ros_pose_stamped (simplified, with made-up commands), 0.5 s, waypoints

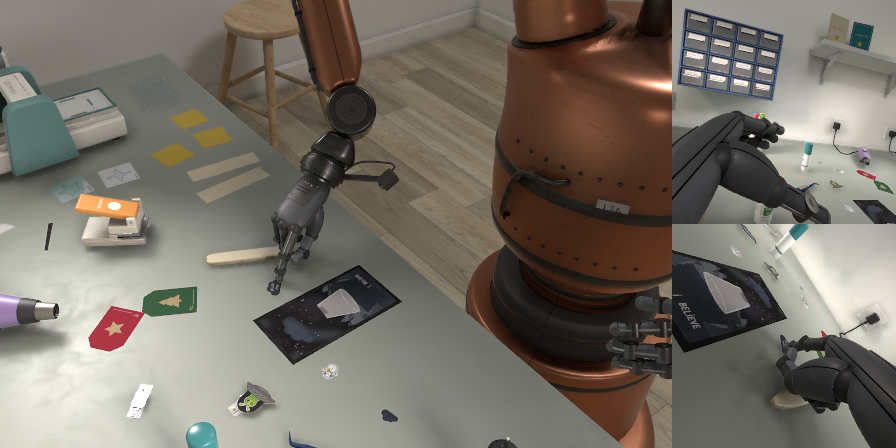R 503 -276 -2, 17 -1 -99, 98 -4 17, 0, tips 28 66 79, 23 91 103, 5 34 53, -8 31 49. L 555 157 191, 10 -94 -33, -93 3 -36, 81, tips 13 10 103, 18 -89 104, 3 -89 105, -11 -90 102. Camera 1056 186 643, -63 -45 -63, -58 81 0
right_pose: {position: {x: 0.5032, y: -0.2764, z: -0.0018}, orientation: {x: 0.718, y: 0.691, z: 0.058, w: 0.064}}
right_gripper: {position: 0.0000}
right_thumb: {thumb_x: 0.0275, thumb_y: 0.0657, thumb_z: 0.0793}
right_index: {index_x: 0.0230, index_y: 0.0906, index_z: 0.1026}
right_middle: {middle_x: 0.0047, middle_y: 0.0338, middle_z: 0.0534}
right_ring: {ring_x: -0.0085, ring_y: 0.0314, ring_z: 0.0493}
left_pose: {position: {x: 0.5545, y: 0.1565, z: 0.1914}, orientation: {x: 0.487, y: -0.655, z: 0.496, w: 0.296}}
left_gripper: {position: 0.0806}
left_thumb: {thumb_x: 0.0126, thumb_y: 0.0103, thumb_z: 0.1033}
left_index: {index_x: 0.0178, index_y: -0.0890, index_z: 0.1043}
left_middle: {middle_x: 0.0033, middle_y: -0.0895, middle_z: 0.1053}
left_ring: {ring_x: -0.0106, ring_y: -0.0901, ring_z: 0.1021}

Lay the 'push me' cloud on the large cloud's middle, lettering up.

right_pose: {position: {x: 0.4832, y: -0.2667, z: -0.0058}, orientation: {x: 0.723, y: 0.687, z: 0.052, w: 0.056}}
right_thumb: {thumb_x: 0.0275, thumb_y: 0.0656, thumb_z: 0.0793}
right_index: {index_x: 0.0240, index_y: 0.0816, index_z: 0.1046}
right_middle: {middle_x: 0.0047, middle_y: 0.0338, middle_z: 0.0533}
right_ring: {ring_x: -0.0085, ring_y: 0.0314, ring_z: 0.0492}
left_pose: {position: {x: 0.5546, y: 0.1565, z: 0.1914}, orientation: {x: 0.487, y: -0.655, z: 0.496, w: 0.296}}
